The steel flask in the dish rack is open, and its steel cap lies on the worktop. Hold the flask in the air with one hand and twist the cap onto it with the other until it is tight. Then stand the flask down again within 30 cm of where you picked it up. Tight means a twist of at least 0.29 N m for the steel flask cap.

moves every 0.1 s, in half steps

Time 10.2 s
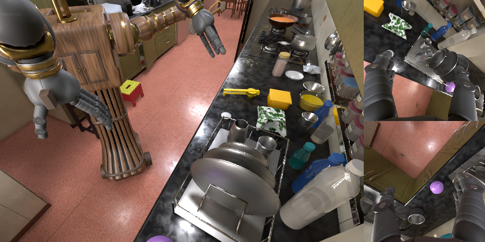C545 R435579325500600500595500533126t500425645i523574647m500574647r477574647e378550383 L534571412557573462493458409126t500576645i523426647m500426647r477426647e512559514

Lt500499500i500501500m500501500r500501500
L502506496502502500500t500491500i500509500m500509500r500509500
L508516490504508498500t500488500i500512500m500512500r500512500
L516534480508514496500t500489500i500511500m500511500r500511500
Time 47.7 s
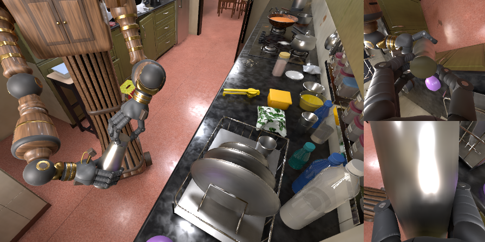C545 R436655337571560536554486417037t500466643i523521645m500521645r477520645e356595389 L448621350453577457570562536051t500532644i523472646m500464646r477474646e451614448

L502502500458574458500
L500500500454580454500
L500500500452580454500
R498502502 L500506500452580454500
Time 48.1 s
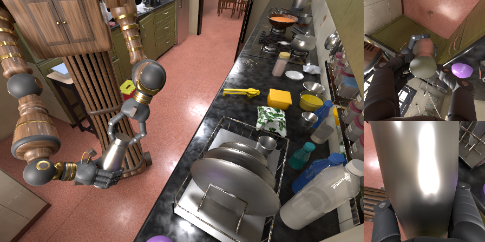C545 R436655337571560536554486417037t500466643i523521645m500521645r477520645e356595389 L448621350453577457588537469051t500532644i523472646m500464646r477474646e451614448

L500506498454580452500
R498498500 L500502498452580452500
L500498498452580454500
L498500500452578454500
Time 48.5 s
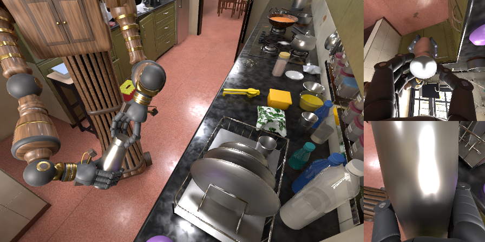C545 R436655337571561536554486417037t500466643i523521645m500521645r477520645e356595388 L448621349453578458557491418051t500532644i523472646m500464646r477474646e451614447

L498498500450578454500
L498498500450580454500
L498498500450580454500
L498500500450580454500
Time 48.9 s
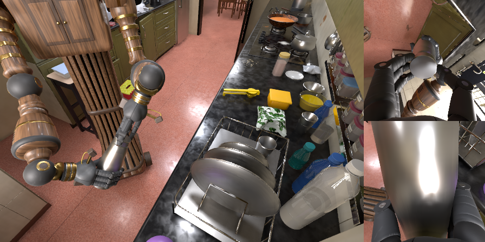C545 R436655337571561536554486417037t500466643i523521645m500521645r477520645e356595388 L447621349454578458493450414051t500533644i523472646m500464646r477474646e450614447

L498500502450580456500
L498500502450580456500
L498498502450580456500
L498498502452580456500
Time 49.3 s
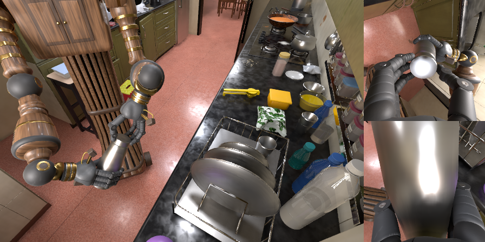C545 R436655337571561536554486417037t500466643i523521645m500521645r477520645e356595388 L447621350454578458433438459051t500533644i523472646m500464646r477474646e450614447

L498500502452580456500
L498500504452578458500
L498498506458570464500
R498498502 L500498504464560468500
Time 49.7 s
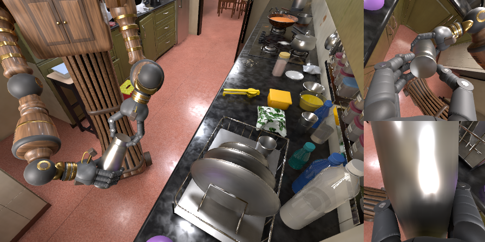C545 R436655338571561536554486417037t500466643i523521645m500521645r477520645e356595389 L447621351454578458411459521051t500533644i523472646m500464646r477474646e449614448

R498494500 L498494500470550474500
L498496498474542478500
L500498500478536482500
L500500502482532484500
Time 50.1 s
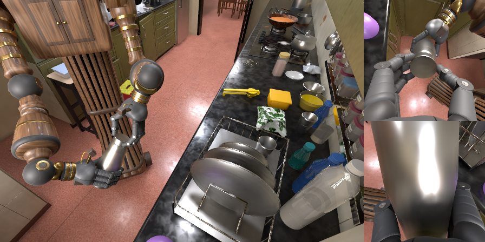C545 R436655337571561536554486417037t500466643i523521645m500521645r477520645e356596389 L447621350454578457417481553051t500533644i523472646m500464646r477474646e449614448

R500498502 L500498504484528486500
L500498504484526488500
R500502502 L502504502486526488500
L502502502488526488500
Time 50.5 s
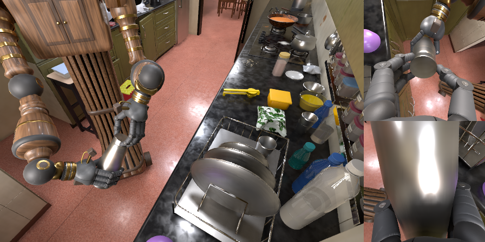C545 R436655337572560535553485417036t500466643i523521645m500521645r477520645e356596389 L447622350454578457427494568051t500533644i523472646m500464646r477474646e450614448

L500500502488524488500
L500498502488520490500
L500498502492512494500
hold
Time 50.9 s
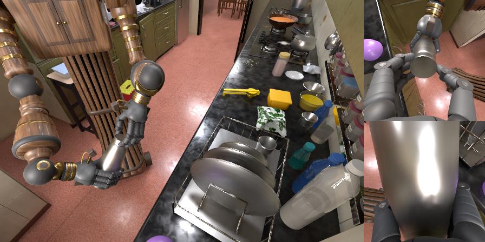C545 R436656337572560535553485416035t500467643i523521645m500520645r477519645e356596390 L447622350454578457434502575051t500533644i523472646m500464646r477474646e450614448

hold
R498498502 L498498502500504498500
R500494500 L502494500
hold
